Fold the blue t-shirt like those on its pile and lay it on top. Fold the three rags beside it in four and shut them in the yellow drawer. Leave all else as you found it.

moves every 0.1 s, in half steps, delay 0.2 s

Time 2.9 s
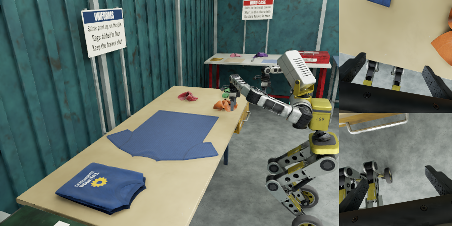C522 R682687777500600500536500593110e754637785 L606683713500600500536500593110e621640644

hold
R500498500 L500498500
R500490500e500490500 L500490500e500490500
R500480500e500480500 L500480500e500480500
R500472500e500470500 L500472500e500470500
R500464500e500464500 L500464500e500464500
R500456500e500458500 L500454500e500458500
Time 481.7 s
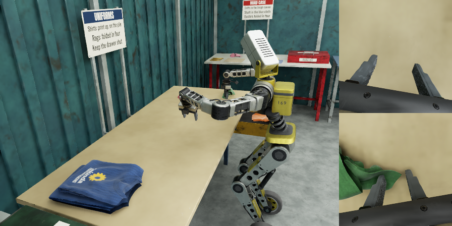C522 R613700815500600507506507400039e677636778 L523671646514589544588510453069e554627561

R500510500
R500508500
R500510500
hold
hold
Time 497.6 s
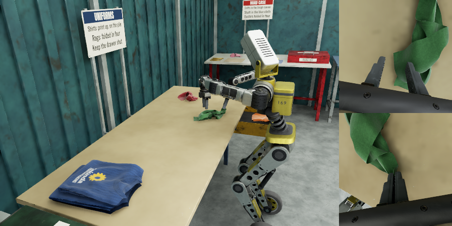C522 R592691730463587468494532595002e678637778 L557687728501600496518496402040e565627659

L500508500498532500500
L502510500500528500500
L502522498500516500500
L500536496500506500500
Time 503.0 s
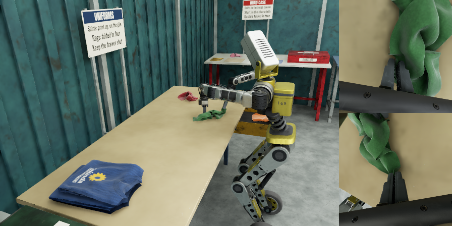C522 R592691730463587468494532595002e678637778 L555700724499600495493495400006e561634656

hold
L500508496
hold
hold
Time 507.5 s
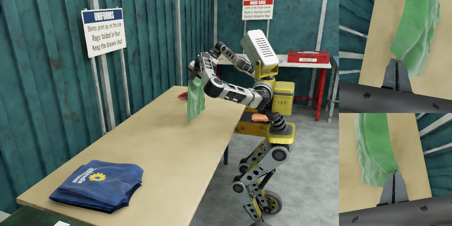C522 R549617730435575488426441533002e632618773 L527618680466575557574559467002e550603581

R505500510 L497498492
R505500508 L497498490500498500500
R503500508 L497498490
R503500510 L497498492
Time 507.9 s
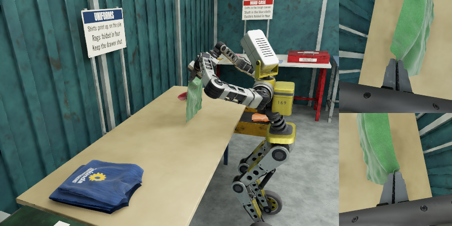C522 R550618732435575488426441533002e634619774 L526618678466575557574559467002e550604580

R505500510 L497498492
R505500508 L497498494
hold
hold
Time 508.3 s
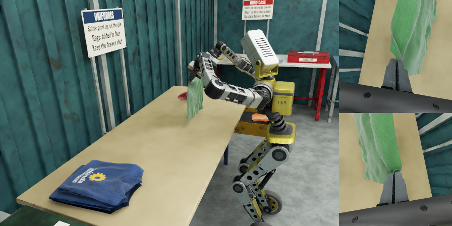C522 R551618734435575488426441533002e635619774 L525618676465575556574559467002e550604579

L500500498
hold
hold
hold
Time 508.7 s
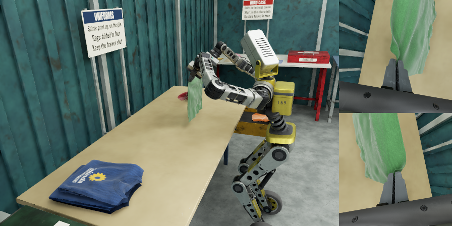C522 R551618734435575488426441533002e635619774 L525618676465575556574559467002e550604578

hold
hold
hold
hold
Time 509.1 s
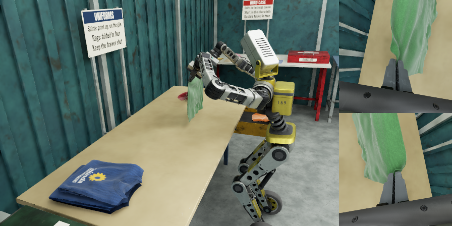C522 R551618734435575488426441533002e635619774 L525618676465575556574559467002e550604578

hold
hold
hold
hold
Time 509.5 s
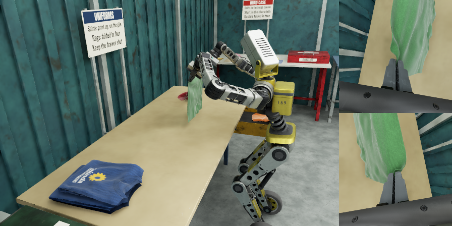C522 R551618734435575488426441533002e635619774 L525618676465575556574559467002e550604578

hold
hold
hold
hold
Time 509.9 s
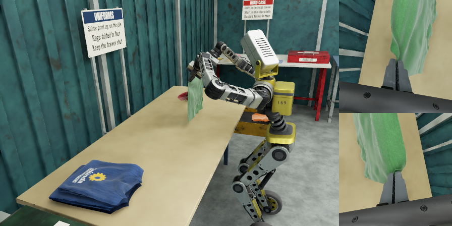C522 R551618734435575488426441533002e635619774 L525618676465575556574559467002e550604578

hold
hold
hold
hold
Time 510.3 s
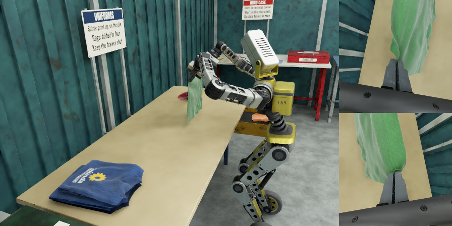C522 R551618734435575488426441533002e635619774 L525618676465575556574559467002e550604578

hold
R501520494502500496500 L501518494498498498500
R503538488501500494500 L503538486496498496500e505506485
R502546484501502494500 L502548482496498496500e504512481
R505544485501502494500 L504544483496498496500
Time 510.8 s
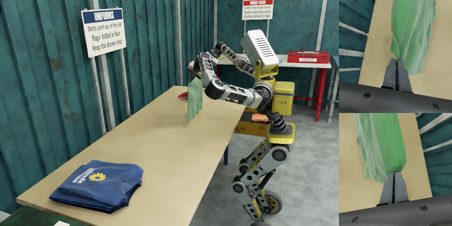C522 R552620733436576489425442533002e635620774 L526620675466576555575558467002e551605577

R513544487499500492500 L513542487493498495500
R519540490497500490500 L521540488493500493500
R523538490495500490500 L523538490495500490500
R525538487495500488500 L523538490495500488500
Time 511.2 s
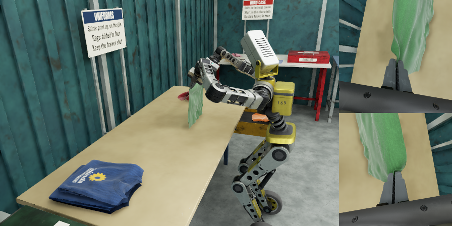C522 R553630730440579489423446534002e635623775 L527630672468579552577554466002e551608574

R527534489495500486500 L527534489495500486500
R529530489495498486500 L531530487495500486500
R531528487495498486500 L531528487495500486500
R531528487495500486500 L531528487495498486500
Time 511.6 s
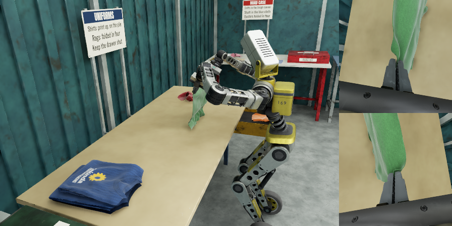C522 R559638728447584486418455536002e638626776 L533637669475584549581546464002e551611573

R531528487495500486500e510502503 L531528485495500486500
R531528487495500486500e513504505 L531528485495500486500
R531528485495500488500e515502505 L531530487493500487500
R531528487495500486500e510504503 L531530487493500487500
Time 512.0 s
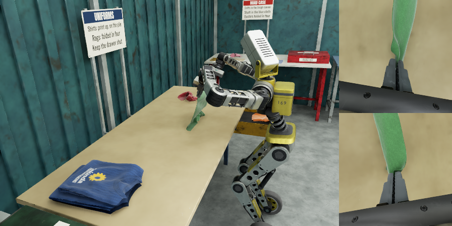C522 R566644725455588482414464537002e640627777 L540644666483587546585536462002e551612571

R533528487495500486500e510508503 L531528487495500488500
R533528487495500486500 L531526487495500486500e503504492
R535526486494500484500 L535526484492500485500
R537524484492500483500 L537524484492500485500
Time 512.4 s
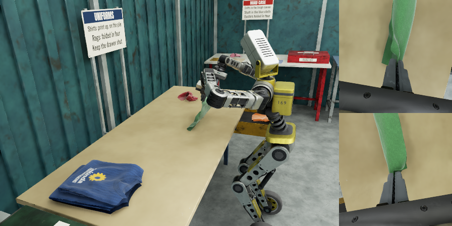C522 R572650722464591479412474539002e643629777 L546650663491591542588526461002e551614569

R538524482492500483500 L538524482492500483500
R539522484492498483500 L538522482492500483500
R541522484492500483500 L541522484492500483500
R541522484492500483500 L541522484492500483500
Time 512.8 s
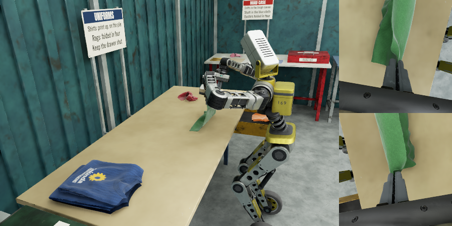C522 R580655719475593474409487540002e645630778 L554655660502593537591513460002e552616568

R539524484494500480500 L538524482492500483500
R538524482494500480500 L538524482492500483500
R538522482492500483500 L538522482492502483500
R537520484492500485500 L537520484492502483500e502502496
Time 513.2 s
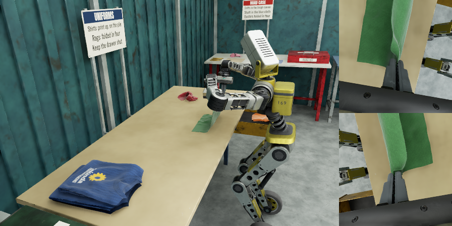C522 R589660715487594469408501540002e646632778 L563660656514594531592500460002e552618567

R523512492495500490500 L523512492495500488500
hold
hold
R500500500
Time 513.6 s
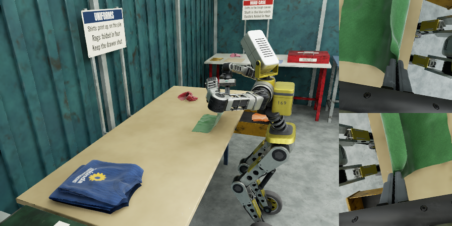C522 R595663712495593465409510540002e648634779 L569664654523593527591489460002e552618567

hold
hold
R500500500500500498500
hold
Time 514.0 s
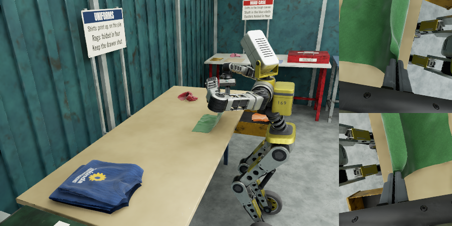C522 R595663712495593465409510540002e648634779 L569664654523593527591489460002e552618567

hold
L500500498
hold
hold
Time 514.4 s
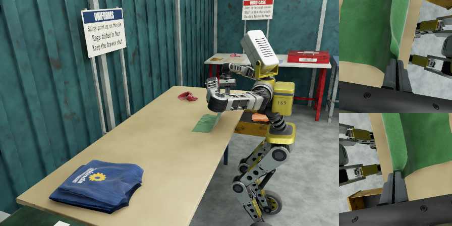C522 R595663712496593465409511540002e648634779 L569664653523593527591489460002e552618567

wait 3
R484510502 L484510502500500502500
R466520503500500502500 L468520503
R458524504 L460526504502500502500
R458522504502500502500 L462524504502500504500
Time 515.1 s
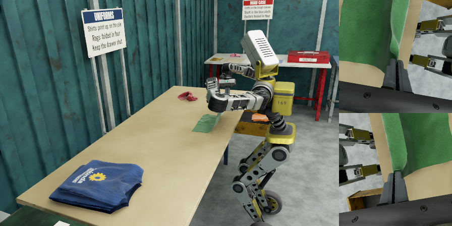C522 R593665712496593465409511540002e646635778 L567665654522594527591490460002e552619567

R460522506 L464522506
R463522510502500502500 L465522508498500502500
R463522510504500500500 L465522510496500502500
R463522510 L465522508
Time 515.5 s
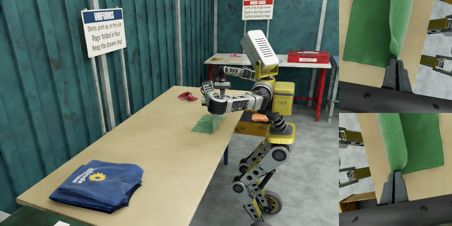C522 R584670714495594466409510540002e640637777 L559670655521594528591492459002e551622568

R463522510 L465524508496500500500
R463522510502500500500 L465524510
R465528512504500498500 L465528512496500502500
R467534511506500497500 L465532512496500502500
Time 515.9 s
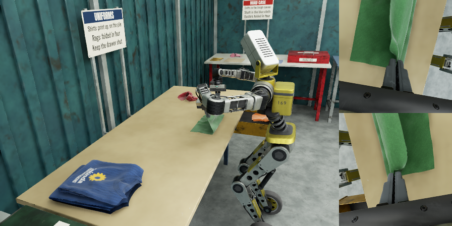C522 R576675716495594467409509540002e635639775 L551675657520594526591491460002e548624571

R467536513504500498500e479504490 L467534511494500501500e488504525
R467534513504500498500 L467534511494500501500e488506525
R467534513504500496500 L467532511496500500500e490506523
R469536511504498496500 L469534509496500500500
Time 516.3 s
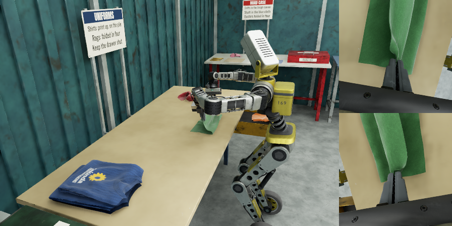C522 R569682719498595470409510540002e630641772 L544682659520595522591491460002e546626577

R475536511504498496500 L475534509494500501500
R483534508504500496500 L483534508494500501500
R484534506504500496500 L484532506494502501500
R484534506504500496500 L484532506494502499500
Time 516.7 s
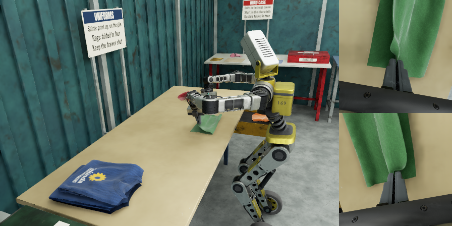C522 R563690721501596472409512539002e625644769 L538690661520596519591489460002e544628582

R486536505504500496500 L484532506494500499500
R486534505504500496500 L486530505
R492520505 L492520503498500500500
R498506502
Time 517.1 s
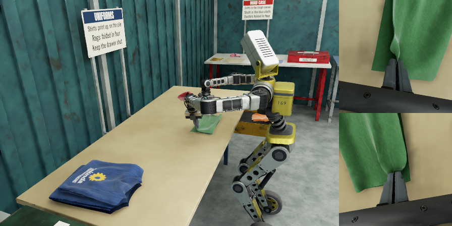C522 R559697722504597475409514540002e622646767 L534696663520597515591487460002e543631587

R500500500
hold
hold
hold
